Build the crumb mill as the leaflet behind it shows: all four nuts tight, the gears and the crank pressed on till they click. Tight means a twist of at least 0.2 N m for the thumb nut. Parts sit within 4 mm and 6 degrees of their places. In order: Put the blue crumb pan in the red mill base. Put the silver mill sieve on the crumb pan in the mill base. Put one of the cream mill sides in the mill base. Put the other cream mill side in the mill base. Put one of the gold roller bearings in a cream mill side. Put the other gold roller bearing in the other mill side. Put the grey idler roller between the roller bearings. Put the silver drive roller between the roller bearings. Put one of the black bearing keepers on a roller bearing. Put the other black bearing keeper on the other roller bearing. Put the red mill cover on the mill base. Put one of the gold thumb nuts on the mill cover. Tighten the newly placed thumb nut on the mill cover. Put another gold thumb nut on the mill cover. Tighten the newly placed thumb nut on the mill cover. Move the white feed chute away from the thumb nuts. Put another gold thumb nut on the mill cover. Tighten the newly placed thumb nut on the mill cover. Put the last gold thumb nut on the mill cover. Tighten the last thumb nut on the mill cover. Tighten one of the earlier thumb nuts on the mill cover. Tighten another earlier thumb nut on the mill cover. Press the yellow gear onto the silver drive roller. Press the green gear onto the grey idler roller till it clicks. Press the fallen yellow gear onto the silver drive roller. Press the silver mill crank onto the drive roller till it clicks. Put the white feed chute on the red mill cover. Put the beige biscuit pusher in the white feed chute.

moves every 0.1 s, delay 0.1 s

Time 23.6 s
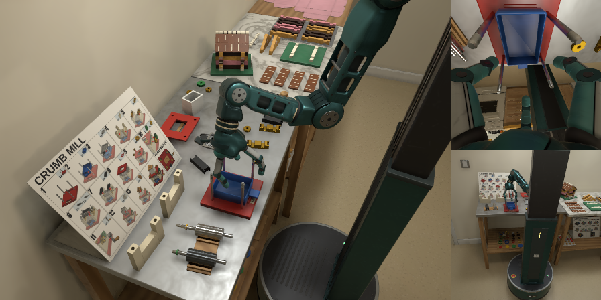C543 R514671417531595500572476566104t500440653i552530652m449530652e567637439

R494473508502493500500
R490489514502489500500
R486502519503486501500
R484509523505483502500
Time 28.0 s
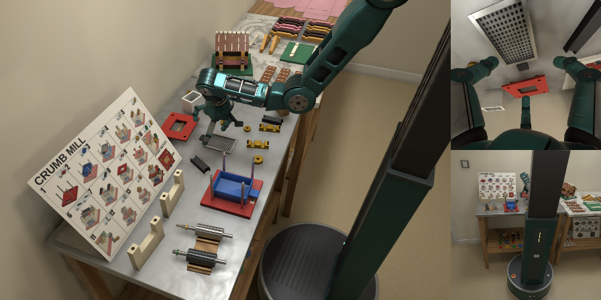C543 R487690480469594513414478454104t500440653i552530652m449530652e554633450

R504499502501488494500
R502500501501493497500
R500500500500497499500
hold
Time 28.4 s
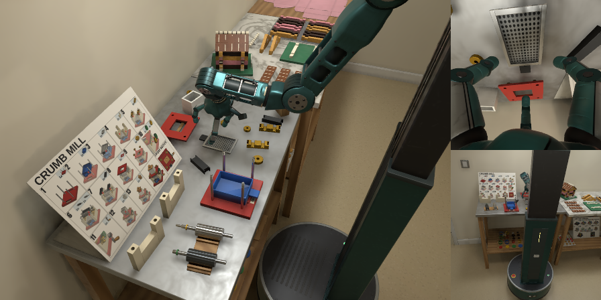C543 R489690481474596510420485442104t500440653i552530652m449530652e554633451

R500500500
hold
R501501501500497498500
R503502501500494496500
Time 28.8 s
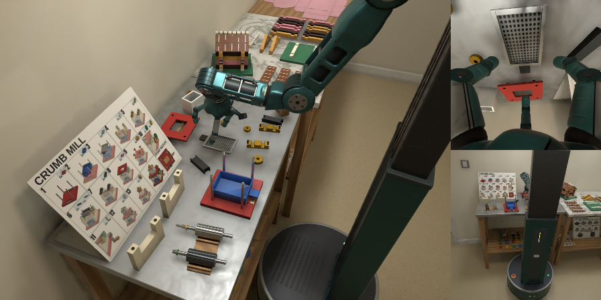C543 R489690481475597509421485440104t500440653i552530652m449530652e554632451

R503505501500494496500
R502507501
R501505500500498499500
R501501500
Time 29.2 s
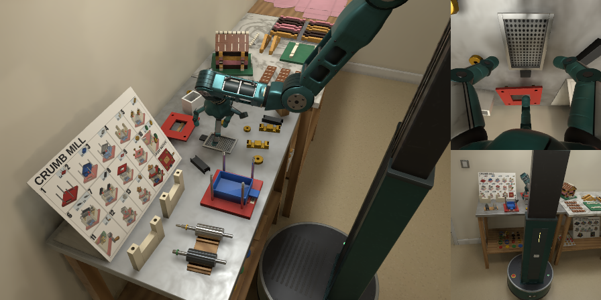C543 R490692481479597507425488435104t500440653i552530652m449530652e553632451

hold
hold
hold
R499508499501501500500
R499516499501502500500
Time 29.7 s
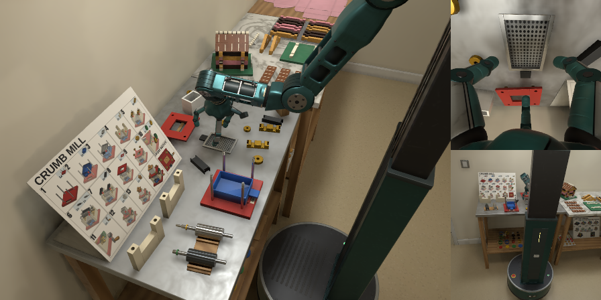C543 R490692481479597507425489435104t500440653i552530652m449530652e553632451

R499518499
R499516500
R500514500
R500511500
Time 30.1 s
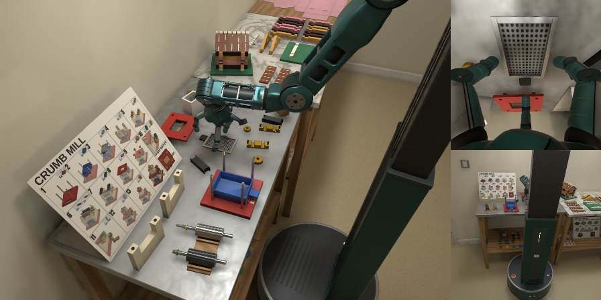C543 R490700481479597508424489436104t500440653i552530652m449530652e552632451

hold
R500502500
hold
Rt500502500i497498500m503498500
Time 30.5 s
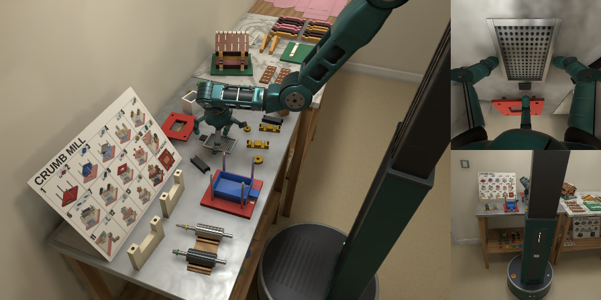C543 R490702480479597508424489436103t500440653i552530652m449530652e552631451

Rt500508500i492495500m508496500
Rt500511500i489494500m511494500
Rt500510500i489494501m505497500
Rt500495500i500500501m504497500
Rt500498500i495497501
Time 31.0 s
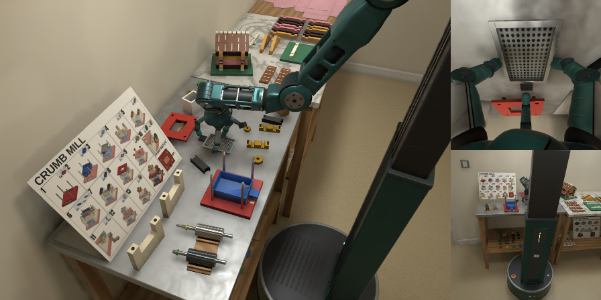C543 R490702480479597508424489436089t500446653i548528652m457525652e552631451

Rt500504500i490494500m508495499
Rt500511499i484491498m513493497
Rt500511499i484491498m512493498
Rt500514499i482490498m511494498
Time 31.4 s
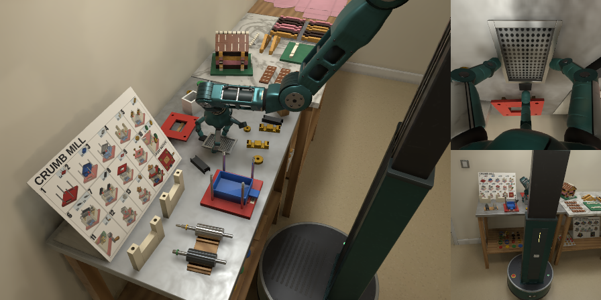C543 R490702480479597508424489436079t500445653i546526652m469518650e552631451

Ri482490498
hold
hold
R501499500
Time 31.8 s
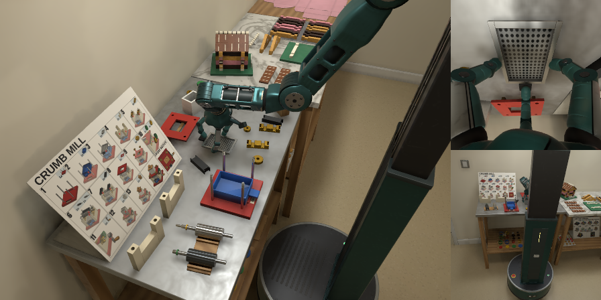C543 R490702480479597508424489436074t500445653i546526652m475514649e552631451

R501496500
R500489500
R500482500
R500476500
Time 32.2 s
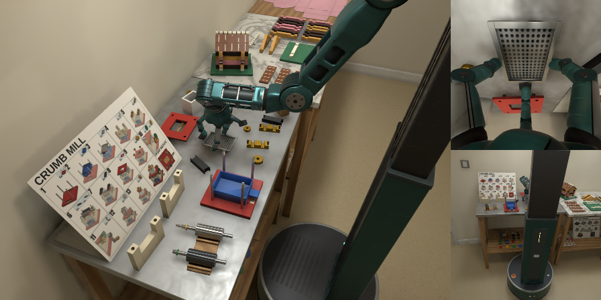C543 R490697480479597508424489436074t500445653i545526652m475514649e553632451

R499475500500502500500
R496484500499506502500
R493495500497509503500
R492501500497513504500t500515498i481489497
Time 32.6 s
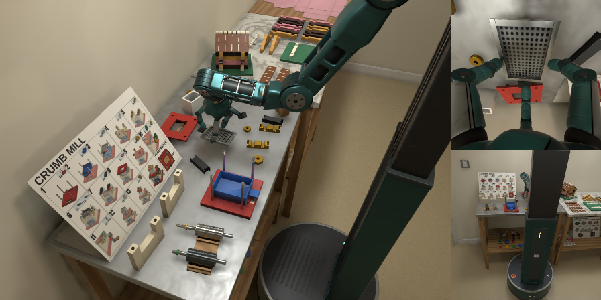C543 R488691480477597508418485445055t500457652i531518651m475514649e552631451

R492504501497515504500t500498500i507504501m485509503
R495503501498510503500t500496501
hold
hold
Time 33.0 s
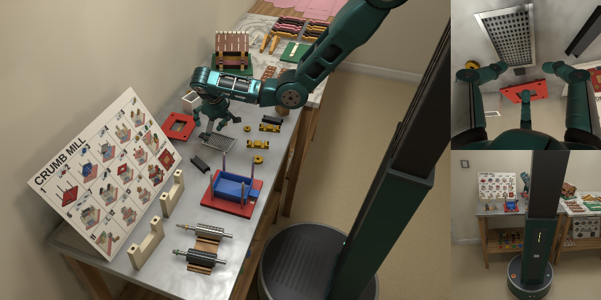C543 R486692481474596509413481455073t500455652i538522652m462522652e550630452

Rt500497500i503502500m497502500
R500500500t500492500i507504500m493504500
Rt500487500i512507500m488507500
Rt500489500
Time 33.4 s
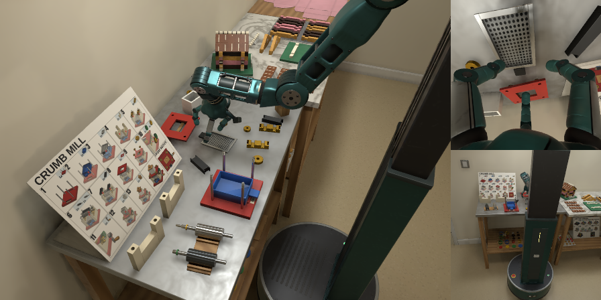C543 R486692481474596509413481455089t500447653i545526652m455526653e550630452

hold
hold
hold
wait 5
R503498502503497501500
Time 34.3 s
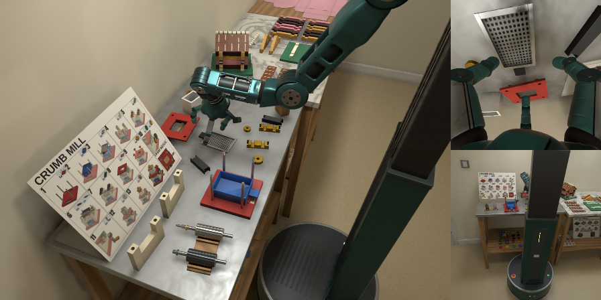C543 R486692481474596509413481455102t500441652i551530652m449530652e550630452

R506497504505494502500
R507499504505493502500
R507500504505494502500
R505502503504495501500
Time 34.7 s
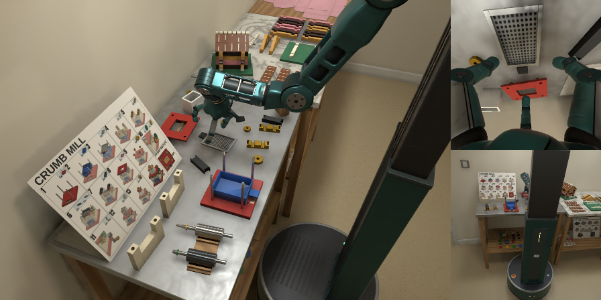C543 R488691482471595513417482447102t500441652i551530652m449530652e555633451

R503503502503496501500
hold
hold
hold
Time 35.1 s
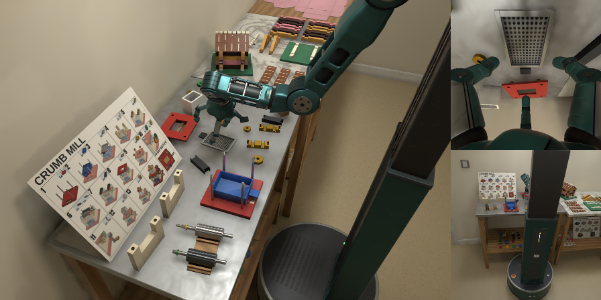C543 R489692483469594515420483443102t500441652i551530652m449530652e557634450

hold
hold
R500508500
R499516500
R499518499
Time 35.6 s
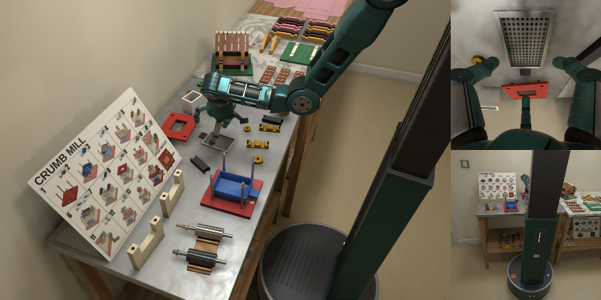C543 R489695483469594515420483443102t500441652i551530652m449530652e557634450

R500516499
R500513500
R500510500
R500505500
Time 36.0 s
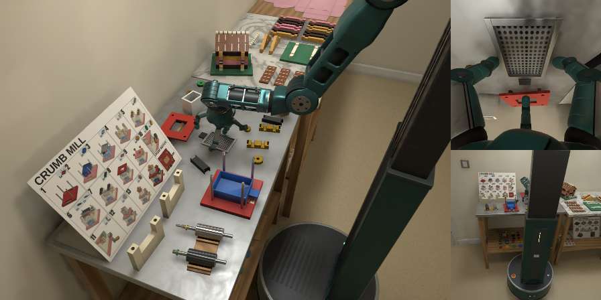C543 R489701483469594515420483443102t500440652i551530652m449530652e556634450

hold
hold
Rt500504500i497498501m503498500
Rt500510500i492495501m507496500
Rt500513500i489493501m511494500
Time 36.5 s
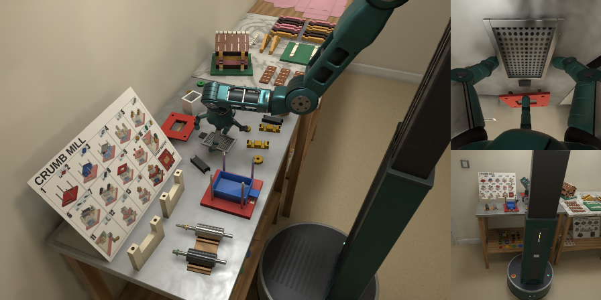C543 R489701483469594515420483443100t500442652i551529652m450529652e556633450

Ri495497500m509495500
Rt500500499i495497500m503499500
Rt500504499i488493499m505497499
Rt500509499i483490498m509495498
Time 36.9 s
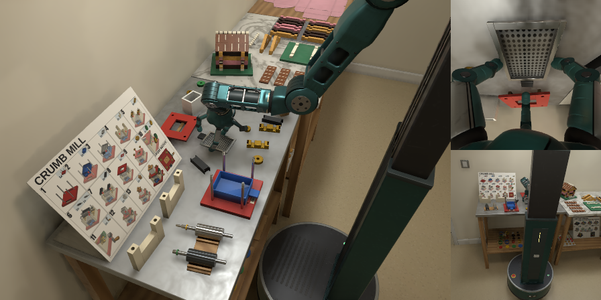C543 R489701483469594514420482443089t500446652i549528652m459524652e556633450

hold
Rt500515499i482490498m510494499
Rm506496499
hold
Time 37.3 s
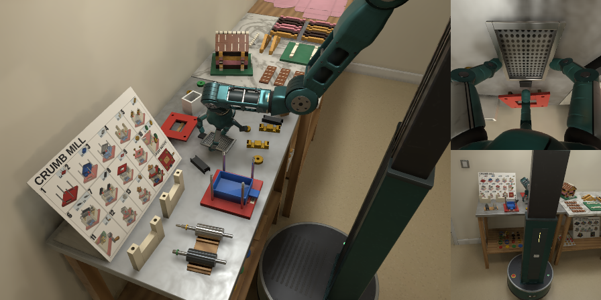C543 R489701483469594515420483443078t500446652i547527652m470517650e556633450

R500499500
R500496500
R500489500
R500482500
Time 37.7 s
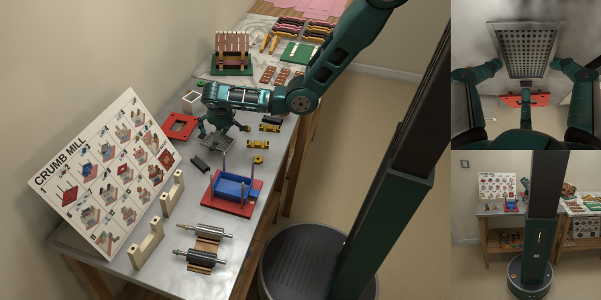C543 R489699483469594515420483443077t500447652i547527652m471517650e557634450

R501476500
R501474501500502500500
R502484503499506501500
R502496503498509502500
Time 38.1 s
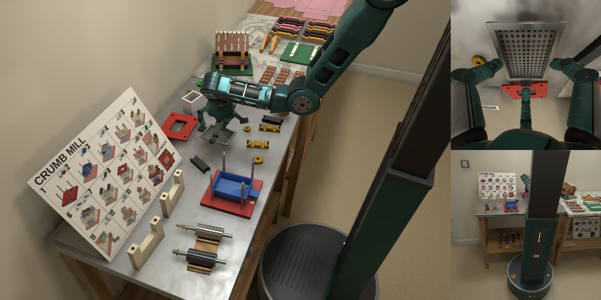C543 R489690483469594516419482445077t500447652i547527652m471516650e557634450

R501504504498513503500
R500506504498516503500
R500506504498517503500
R499505503498517504500
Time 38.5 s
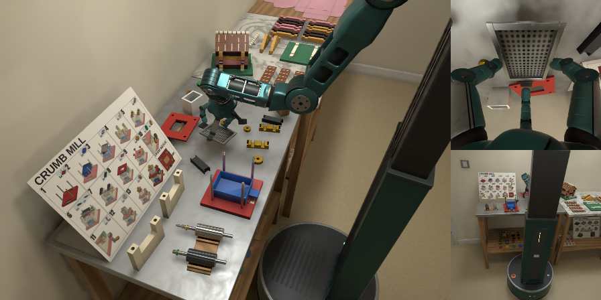C543 R490692485469593520409477466077t500447652i547527652m471516650e556633451

R499505502498517505500
R499505502498518505500
R498504502498518504500
R497502501498517504500
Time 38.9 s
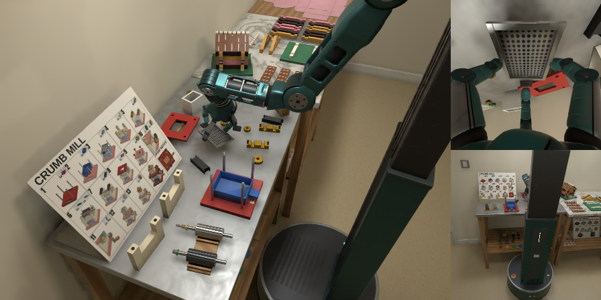C543 R489694486468591525405470489077t500447652i547527652m471516650e554632452

R497501501498517504500
R497501501498518504500
R498501500498518503500
R498500499499518503500
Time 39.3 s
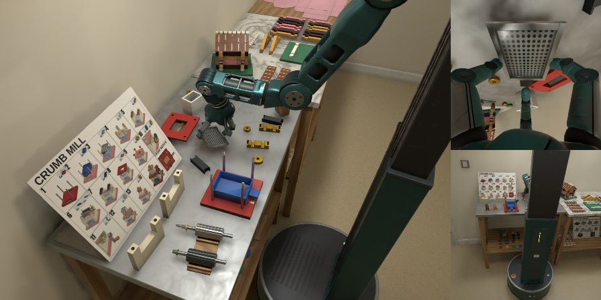C543 R488695487471590531408465515077t500447652i547527652m471516650e552631454

R497499498499518503500
R497498497498517503500
R498498497498518503500
R498497497499518502500
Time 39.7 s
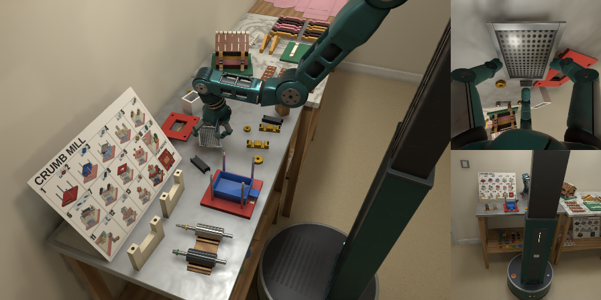C543 R487694486477590537419461543077t500447652i547527652m471516650e549630454

R498496495499518502500
R498496494498518502500
R499496493498518501500
R499494493498518501500
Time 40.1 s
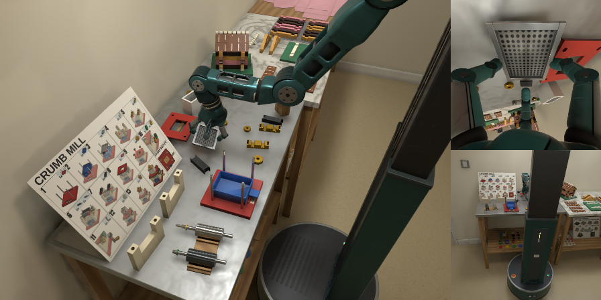C543 R487693484485590541432460562077t500447652i547527652m471516650e547628454

R498493491498518501500i483488498
R498493490497518501500i483488498
R499493489497518500500i483488498
R499491487497518500500i483488498
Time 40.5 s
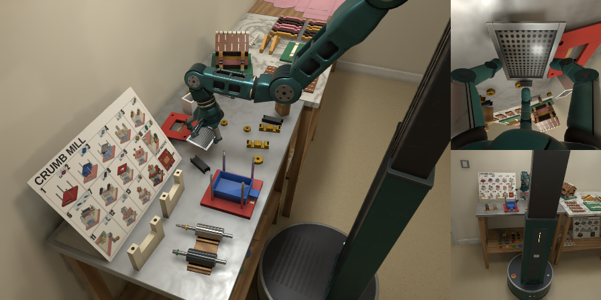C543 R486690480495591540453462580077t500447652i547527652m471516650e544627454

R499490485497518499500i483488498
R499490484497518499500i483488498
R499489483497518499500i483488498
R499488481497517498500i483488498
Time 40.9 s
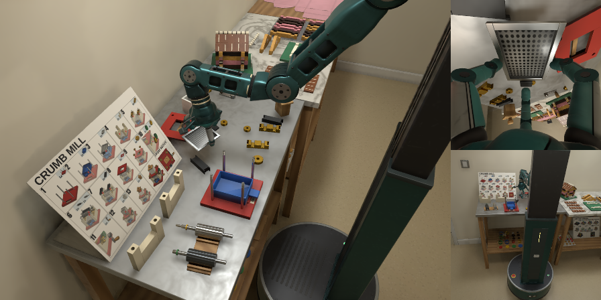C543 R486686473507593536476466591077t500447652i547527652m471516650e542626453

R500487479496517498500i483488498
R500486477496518498500i483488498
R500485476496518497500i483488498
R501483474496518497500i483488498
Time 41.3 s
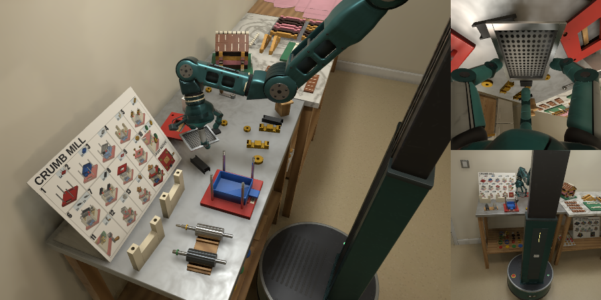C543 R487679462521594527503472596077t500447652i547527652m471516650e540625452

R502482471495517497500i483488498
R503481469495517496500i483488498
R504479467495518496500i483488498
R505478465495518496500i483488498
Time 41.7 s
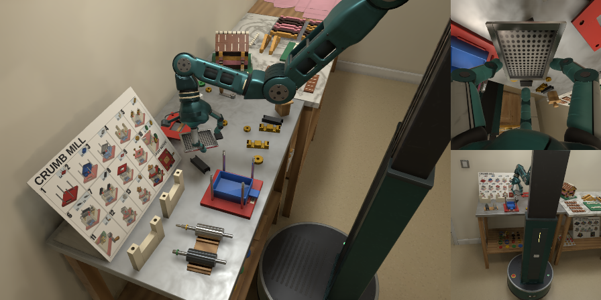C543 R488672450530594515524477594077t500447652i547527652m471516650e539624449

R508478462494517496500i483488498
R512477460494517496500i483488498
R517477459495517497500i483488498
R521479459496517498500i483488498
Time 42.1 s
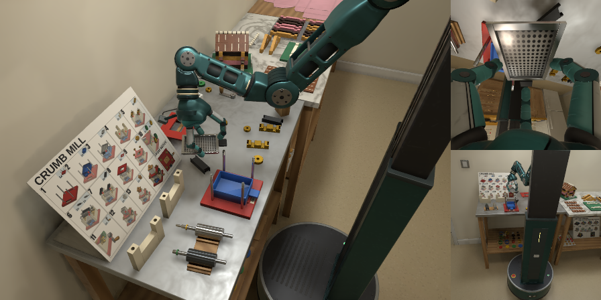C543 R492662433537593499547483587077t500447652i547527652m471516650e543627445

R527485463497516499500i483488498
R531492469498515500500i483488498
R532501479500513502500i483488498
R530510489502510503500i483488498
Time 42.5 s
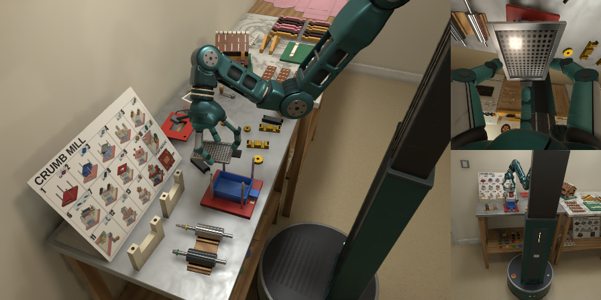C543 R504657417535593487565486574077t500447652i547527652m471516650e555633441

R525516497503506501500i483488498
R518518502503503500500i483488498
R511517503502502499500i483488498
R507514502i483488498
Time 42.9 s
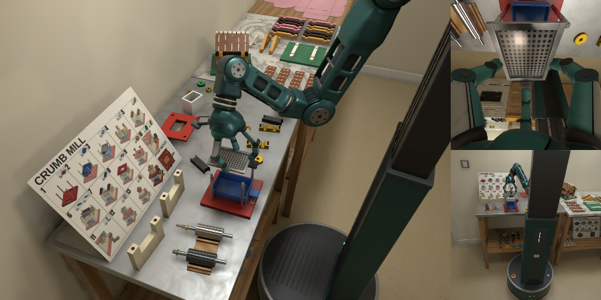C543 R514663416532594488572484568077t500447652i547527652m471516650e567637441

R503508501501500499500i483488498
Ri483487498
R500500500i483487498
Ri483487498
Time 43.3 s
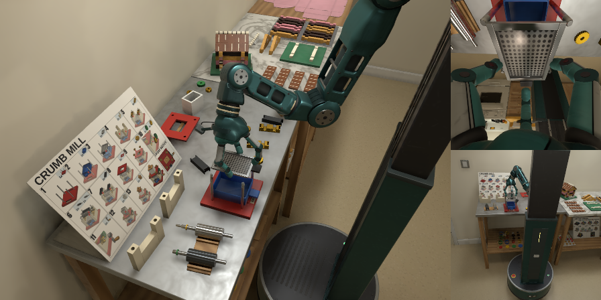C543 R515666417533594489572483567077t500447652i547527652m471516650e568638441

Ri483487498
Ri483487498
Ri483487497
Ri483487497
Ri483487497
R498500501500500499500i483487498
R496500501499500498500i483487498
R497499501499500498500i483487498
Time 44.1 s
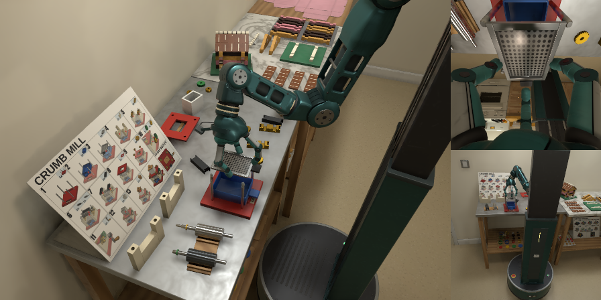C543 R514666417534593489572482567077t500447652i547527652m471516650e567637441

R499500500i483487497
R500506500i483487497
R501512500i483487497
R501517500i483487498
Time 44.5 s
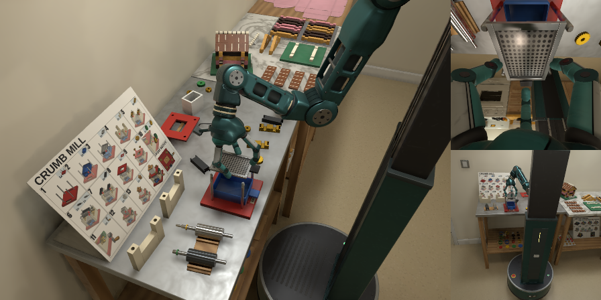C543 R514669417535593488572481567077t500447652i547527652m471516650e567637441

R500519500i483487498
R500520500i483487498
R500521500i483487497
R500521500i483487497
